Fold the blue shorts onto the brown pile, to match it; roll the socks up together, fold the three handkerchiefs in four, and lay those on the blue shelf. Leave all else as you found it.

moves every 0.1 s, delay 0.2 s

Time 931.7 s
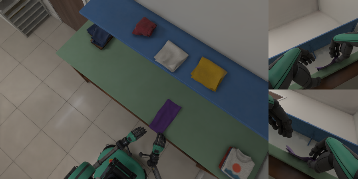C574 R544799251531514594504401513010t516532624i521558626m504557626r488554621l472558609e553785128 L515804256584514553488599493052t515487624i521420625m504420625r488419622l473418609e407800182

Rt500506500i500494499m500494500r500495500l500495500
Rt499507499i500494498m500494499l500496500
Rt499509499
Rt499507498i499498499m500497498
Rt500513496i499495498m501496498
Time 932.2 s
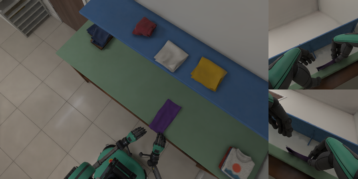C574 R544799251531514594504401514001t516535626i521550626m504551626r488547622l472550609e553785128 L515804256584514553488599493052t515487624i521420625m504420625r488419622l473418609e407800182

Rt501518494i499491497m501494497
Rt501520493i499490496
hold
Rt501520493
hold
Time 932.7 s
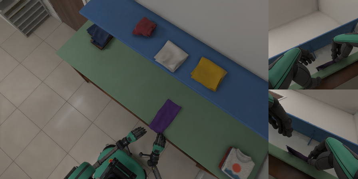C574 R544799251531515594504401514000t516536625i521550625m504549626r488547622l472549609e553785128 L515804256584514553488599493052t515487624i521420625m504420625r488419622l473418609e407800182

L501500500
R503497502 L502500500
R503496501 L503500499e498500504
R503494499 L504500498e497500505
R504492496501499500500 L505499496e498500504
R502496494t501517494i499492497 L506499495e500501502
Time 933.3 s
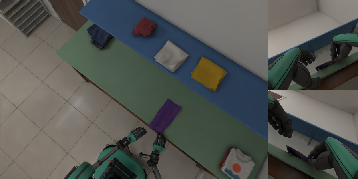C574 R545797251531514594504401513000t516536625i521550625m504549626r488547622l472549609e554785127 L516804256584514553488599493052t515487624i521420625m504420625r488419622l473418609e407800183

R502497494t500513496i499494498m500496498 L506499496e500501502
R503499494t500511497i499495499 L506499496e500501503
R504499495 L506499495e500500503
R504500494501500500500 L506499495e500500502
R504500494 L506499495e501500502
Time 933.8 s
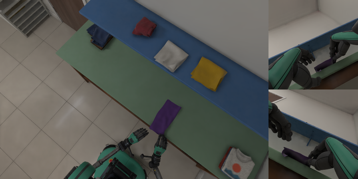C574 R547796248530514594504401513000t515536626i521550625m503549626r488547622l472549609e555783125 L520804253584514553488599493052t515487624i521420625m504420625r488419622l473418609e407801185

R505501494i500495498 L506499495e501501502
R505500495 L506499495e501501502
R505500495 L506500495
R504500496 L505500496
R503501497 L504500497
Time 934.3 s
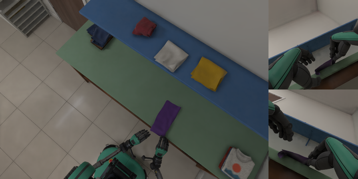C574 R549796245530513594504401512000t515535626i521549625m503549626r488547622l472549609e556782123 L522804251584514552488599493052t515487624i521420625m504420625r488419622l473418609e408801185

R502501498 L503499498
hold
hold
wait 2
Rt500513496 L502499498499501500500t500497501i500503500m500503500r500503500l500502500
L505497497499502500500t500494501i500505500m500505500r500505500l500504500
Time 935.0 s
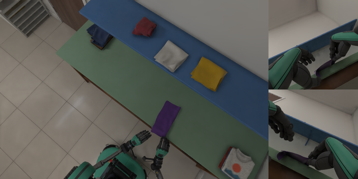C574 R550797244530513594504401512000t515535626i521549625m503549626r488547622l472549609e557782122 L524804250584514552488599493052t515487624i521420625m504420625r488419622l473418609e409801185

Ri500495498 L508496497500504500500m500505500r500505500l500504500
L509495498500505500500t500495500i500505500m500505500r500505500l500504500
L510495499500506500500t500497499i500502500m500501500l500504500
L510495499500506500500t500492498i500504499m500502499
L509497500500505500500t500498500i500501500m500501500
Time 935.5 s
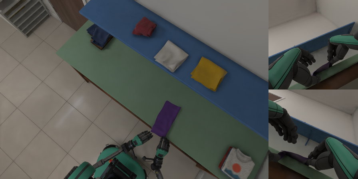C574 R550797244530513594504401512000t516535626i522548625m503549626r488547622l472549609e557782122 L527802248587514547488599493039t515480625i521426625m504426625r488426622l472423609e409801187

L507497502500504500500t500494499i500503499m500503499
L507497504t500503501i500500501m500501501
L508498505
L509499506500501500500
L509498507
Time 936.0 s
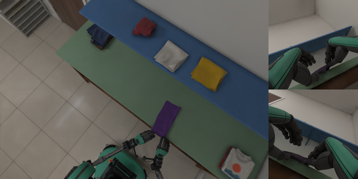C574 R550797244530513594504401512000t516535626i522548625m503549626r488547622l472549609e557782122 L532800249590514541487599494033t515476624i521428625m504428625r488427622l472425609e411802193

L508499508
L507499507500501500500
L505499506
L503499504
L502500502
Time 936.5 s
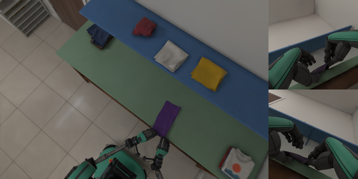C574 R550797244530513594504401512000t516535626i522548625m503549626r488547622l472549609e557782122 L536800253591514540487599494035t515478625i521428626m504428626r488427622l472425609e415802197

hold
hold
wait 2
L498499501500499500500
L497499502500498500500
L496499503500497500500
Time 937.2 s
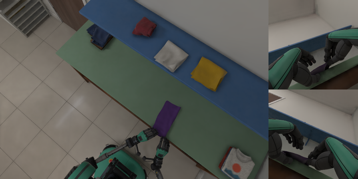C574 R550797244530513594504401512000t516535626i522548625m503549626r488547622l472549609e557782122 L537800254591514540487599494035t515478625i521428626m504428626r488427622l472425609e416802199

L495499504500496500500
L494498505500496500500
L495498505500495500500
L495497504500495500500
L495497503500495500500
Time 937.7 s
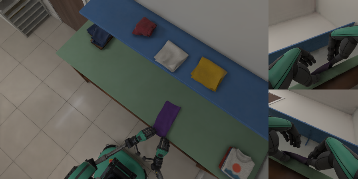C574 R550797244530513594504401512000t516535626i522548625m503549626r488547622l472549609e557782122 L534799256588514546488599493035t515478625i521428626m504428626r488427622l472425609e416802195

L495496503500495500500
L495495503500495500500
L496494502500495500500
L498493501500495500500
L499493501
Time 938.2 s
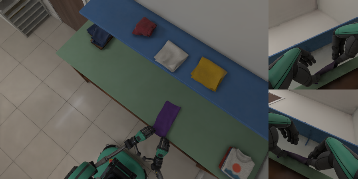C574 R550797244530513594504401512000t516535626i522548625m503549626r488547622l472549609e557782122 L532798258584514553488599492035t515478625i521428626m504428626r488427622l472425609e416802191

L500494500500498500500
L500495500
L500497499500499500500e499500501
L500498499
hold
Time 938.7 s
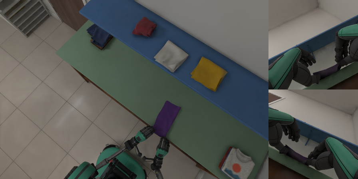C574 R550797244530513594504401512000t516535626i522548625m503549626r488547622l472549609e557782122 L532795258581514557489599491035t515478625i521428626m504428626r488427622l472425609e418802187

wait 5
L500499501
hold
hold
hold
L500500499501501500500t500494500i500507500m500506500r499506500l500504500
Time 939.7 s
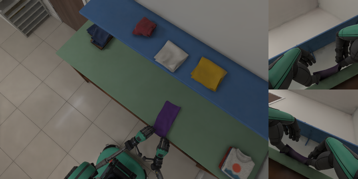C574 R550797244530513594504401512000t516535626i522548625m503549626r488547622l472549609e557782122 L532794258581514557488599491035t515478625i521428626m504428626r488427622l472425609e417802188

hold
L500501499500502500500i500507500m500506500r500506500l500505500
L500501498500502500500t500495500i500507500m500507500r500506500l500505500
L500501499500502500500t500495500i500507500m500506500r500506500l500505500
L500501499500502500500i500507499m500507499r500506500l500506500
L500502499500503500500t500495499i500507499m500507499r500506500l500506500
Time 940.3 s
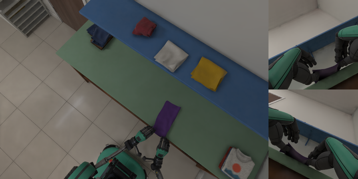C574 R550797244530513594504401512000t516535626i522548625m503549626r488547622l472549609e557782122 L532795258582514555488599492019t515471625i521438626m504437626r487436622l472432609e416802190

L499502499t500495500i500506500m500506500r500506500l500506500
L499502500500502500500i500505500m500505500r500506499l500506500
L499502500500502500500t500496500i500506500m500505500r500506499l500506500
L500502499500502500500t500495500i500506499m500506500r500506500l500506500
L500503499500502500500t500495500i500505499m500506500r500505500l501506500
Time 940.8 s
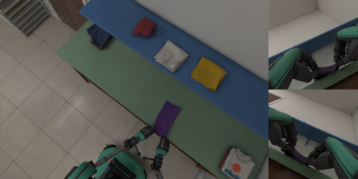C574 R550797244530513594504401512000t516535626i522548625m503549626r488547622l472549609e557782122 L532796257584514552488599493004t515465625i521447626m504446626r487444622l472440610e415802192

Lt500493499r500505500l501506500
Ll500505500
Lt500487496i500508497m501505497
Lt501482494i499510496m501506497
L499500500t501481493i499511495m501507496
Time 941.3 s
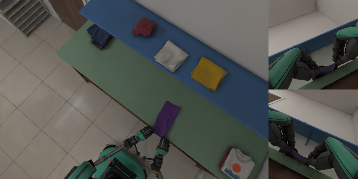C574 R550797244530513594504401512000t516535626i522548625m503549626r488547622l472549609e557782122 L532797257586514550488599493000t515464626i521449626m504450627r487452622l472450610e414802194

hold
hold
Li498512496
hold
hold
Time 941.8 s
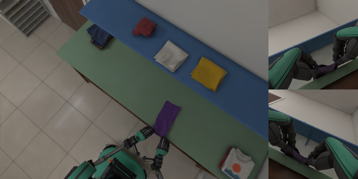C574 R550797244530513594504401512000t516535626i522548625m503549626r488547622l472549609e557782122 L531797257586514550488599493000t516463625i522448626m504450626r487453622l472451610e414802194

Lm500506497
Rt500514496 L500499500t501481493
R501497499499500500500 L501496501t501479492i498513495m500507496
R501493500 L501493501500500501500t501478492
R501487500498499500500i499495498e508491497 L502487502
R501482501497498501500 L503483503499500502500i496512495
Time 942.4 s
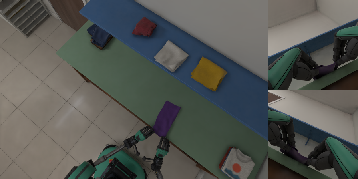C574 R550796244530514594504401513000t516535626i522549625m503549626r488547622l472549609e557781121 L532796257586514550487599493000t516464625i524450626m503450626r487453622l472451610e414802194

R502480502497498501500 L504480504498500502500
R503480502497498501500 L505480504498500503500
R503480503496499501500 L505480505498500503500
R504480504496500500500 L505480506498500503500
R504480506496500501500 L505480506498500503500
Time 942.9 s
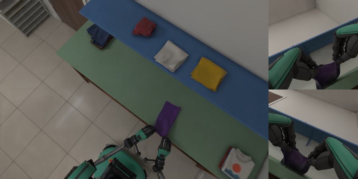C574 R551786245527520594506402519000t516535626i522549625m503549626r488547622l472549609e562776118 L534786259585520549483598490000t515463625i521449626m503451626r487453622l472451610e414802195

R506480507496500501500 L505480506498500504500
R506481507496500501500 L506480506498500504500
R507481507496500501500 L506480507498500504500
R507481507496500501500 L506481507498500504500
R507480508496500501500 L505481507498500504500
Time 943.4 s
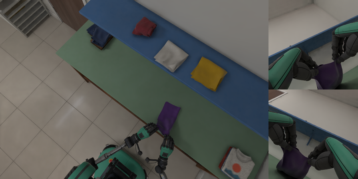C574 R554777249527527592508404526000t515535626i522549625m503549626r488547622l472549609e564772118 L537777263583527548476596487000t515463625i521449626m503451626r487453622l472451610e418802198

R506481507496500501500 L506480506498500503500
R506480507496500501500 L506480506498500503500
R506481506496500501500 L506481506497500504500
R506480506496500501500e508488505 L505480506498500504500
R506480506496500501500 L505480506498500503500
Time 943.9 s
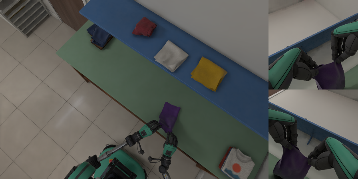C574 R557768252526534590509406533000t515535626i522548625m503549626r488547622l472549609e566769119 L540768266582533547471594484000t515463625i521449626m503451626r487453622l472451610e422802202

R505480506496500501500 L505481506498500503500
R505480506496500501500 L506480506498500504500
R506480506496500501500 L506479505498500504500
R506480506496500501500 L505480505498500503500
R505480505496500501500 L505481505498500503500e510494519
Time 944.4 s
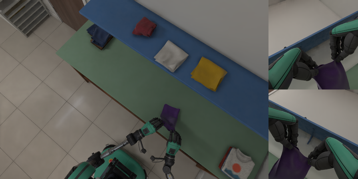C574 R560757255525541587511409540000t515535626i522548625m503549626r488547622l472549609e571762122 L543757269579541545464591480000t515463625i521449626m503451626r487453622l472451610e430800209

R505480505496500501500 L505481506498500504500e508492526
R505480506496500501500 L506480506498500504500e507490528
R506480506496500501500 L506480505498500504500e507489528
R506480505496500501500 L506480505498500503500e506487530
R505482504496500501500 L505482504498500503500e504487529
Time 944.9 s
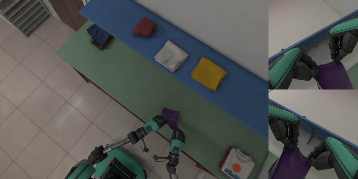C574 R563749258524547585513412546000t515535626i522548625m503549626r488547622l472549609e574757125 L546749271576547544459588477000t515463625i521449626m503451626r487453622l472451610e434797218

R504483504497500500500 L504484504498500503500e503486528
R504487504498500500500 L503487503e501487523
R503491503498500501500 L502490503499500502500e500489517
R501494501 L501494501e500493510
hold
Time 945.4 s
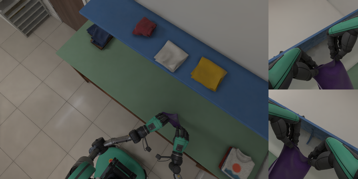C574 R565741260523553582514415551000t515535626i522548625m503549626r488547622l472549609e577749128 L548740274574553542454585474000t515463625i521449626m503451626r487453622l472451610e436789233

L500500500
hold
hold
hold
hold
hold
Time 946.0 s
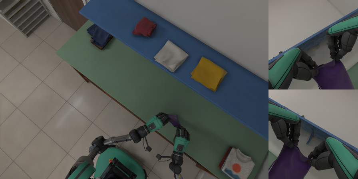C574 R565740260523553582515415551000t515535626i522549625m503549626r488547622l472549609e577748128 L548740274573553542454585474000t515463625i521449626m503451626r487453622l472451610e436789234

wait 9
R501494500 L500495499e501497505
R501488499499500500500 L501489498e502492511
R502481498498501500500 L502481498499500501500e504486518
R502477497 L502476497499500502500e505480523
R502474496498500500500 L502474496499500502500e505478524
R502474495498500500500 L501474496499500502500e508480519
R502474495498500501500 L501475495498500502500e512483512
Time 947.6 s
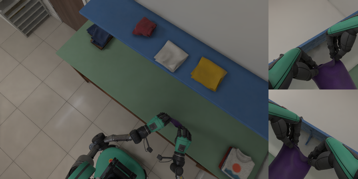C574 R566732259523555580515416553000t515535626i522549625m503549626r488547622l472549609e578742128 L549732273572555542453584473000t515463625i521449626m503451626r487453622l472451610e438781243

R501475495498500501500 L501475495499500502500
R501474495498500500500 L501474495499500502500
R500474495498500500500 L500475494499500502500e510479513
R500474494498500500500 L500475494499500502500e506475517
R500475494498500500500 L499475495499500502500e507476514
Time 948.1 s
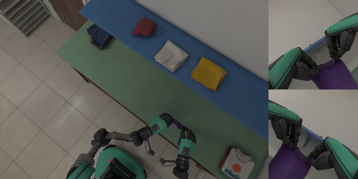C574 R567719257523558578516418556000t515535626i522549625m503549626r488547622l472549609e579734128 L549719270571558541450581471000t515463625i521449626m503451626r487453622l472451610e445772249

R500475494498500501500 L500475494e510479509
R500475494498500501500 L500475493499500501500e508477510
R500476494498500500500 L500476493499500501500e505474512
R499476494 L499476494499500501500e506475510
R499476493499500500500 L498476493499500501500
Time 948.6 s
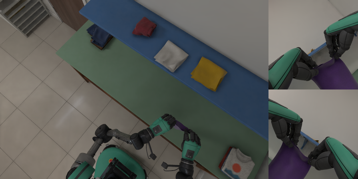C574 R567708254522561576517421558000t515536626i522549625m503549626r488547622l472549609e579729128 L549708267569560540448580470000t515463625i521449626m503451626r487453622l472451610e448763254

R499476492 L498476493
R498476491 L498476491e506477506
R497476491499500500500e499487499 L498477491500500501500e501473509
R496476491 L496477491e502475506
R496476490 L496476491e505478502
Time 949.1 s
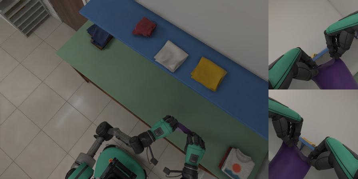C574 R566695250522562575517421560000t515536626i522549625m503549626r488547622l472549609e579722128 L549695263568562539446579469000t515463625i521449626m503451626r487453622l472451610e451748259

R496477489 L496477489e503477503
R497477489 L496477488e500473505
R496477489499500501500 L495477488499500501500e502475503
R494477489 L494477489e505477500
R494477488 L494478488e502476500
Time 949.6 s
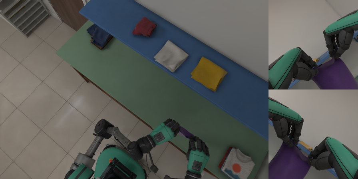C574 R564684245522563575517422560000t515536626i522549625m503549626r488547622l472549609e579718127 L547684258568562539446578469000t515463625i521449626m503451626r487453622l472451610e452738260

R494478487 L494478487e498473501
R493477486 L494477487e499474500
R493478487499500500500 L494478487500500501500e502478498
R494480488 L494480487e502478497
R495482489 L495482489e496477499
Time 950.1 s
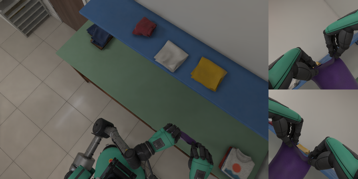C574 R561672239521563574517423561000t515536626i522549625m503549626r488547622l472549609e578712127 L544673252567563539445577468000t515463625i521449626m503451626r487453622l472451610e453726261

R496487491 L495487492e495483500
R497491494 L496491494e498489499
R498495498 L498495497
hold
R500500500
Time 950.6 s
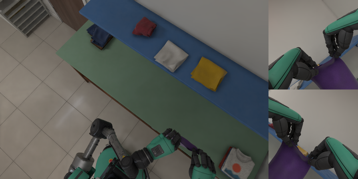C574 R558665234521564574517423562000t515536626i522549625m503549626r488547622l472549609e577709127 L541665247566564539445577468000t515463625i521449626m503451626r487453622l472451610e452716260

hold
hold
hold
hold
hold
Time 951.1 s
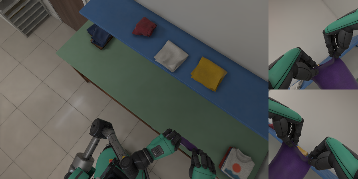C574 R558664234521564574517423562000t515536626i522549625m503549626r488547622l472549609e577709127 L541664247566564539445577468000t515463625i521449626m503451626r487453622l472451610e452716260

hold
hold
hold
hold
hold
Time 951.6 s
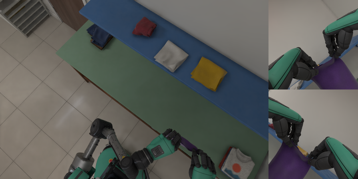C574 R558664234521564574517423562000t515536626i522549625m503549626r488547622l472549609e577709127 L541664247566564539445577468000t515463625i521449626m503451626r487453622l472451610e452716260

hold
hold
hold
hold
hold
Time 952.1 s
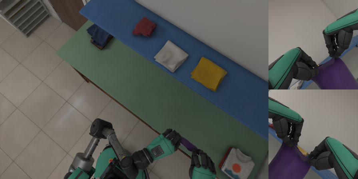C574 R558664234521564574517423562000t515536626i522549625m503549626r488547622l472549609e577709127 L541664247566564539445577468000t515463625i521449626m503451626r487453622l472451610e452716260

hold
hold
hold
hold
hold
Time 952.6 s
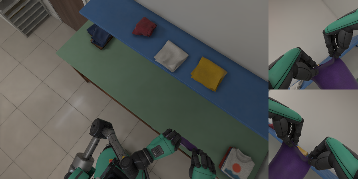C574 R558664234521564574517423562000t515536626i522549625m503549626r488547622l472549609e577709127 L541664247566564539445577468000t515463625i521449626m503451626r487453622l472451610e452716260

hold
hold
hold
hold
hold
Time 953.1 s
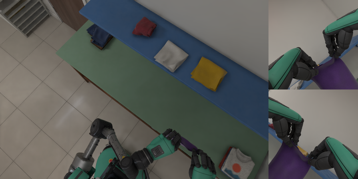C574 R558664234521564574517423562000t515536626i522549625m503549626r488547622l472549609e577709127 L541664247566564539445577468000t515463625i521449626m503451626r487453622l472451610e452716260

hold
hold
hold
hold
hold
hold
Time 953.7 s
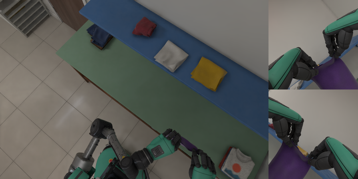C574 R558664234521564574517423562000t515536626i522549625m503549626r488547622l472549609e577709127 L541664247566564539445577468000t515463625i521449626m503451626r487453622l472451610e452716260

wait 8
R499497499 L499497499
R499491498e500499509 L499491498e505497495
R498483497e499496512 L498483497e506492492
R498476497e497489512 L498476497e505486490
R497472498501501499500e496486512 L498473498e505483489
R498472499e495484510 L498473499501500499500e503481490
R500479500e496485506 L499478500e500484492
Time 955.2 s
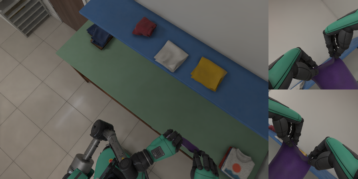C574 R558658233521564574517423562000t515536626i522549625m503549626r488547622l472549609e576707131 L541658246567564538444577468000t515463625i521449626m503451626r487453622l472451610e454713257

R501481501e496485504 L500480501e500483492
R500479501e495483503 L501478500e500481492
R500479500e495483504 L500479500e500482492
R500480500e496484503 L500480500e500483493
R500481500e496485503 L500482501e500484493
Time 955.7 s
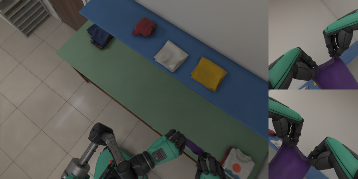C574 R557646233522563574517423561000t515536626i522549625m503549626r488547622l472549609e574698135 L540646246567563539445577469000t515463625i521449626m503451626r487453622l472451610e455703252

R501481501e496485504 L501482501e500483493
R501479501e495483505 L501479501499500500500e501481492
R500481501499500500500e495484506 L501480501e502483492
R501483501e495488506 L501484502e502486493
R501488502e496492505 L501489502e501491494
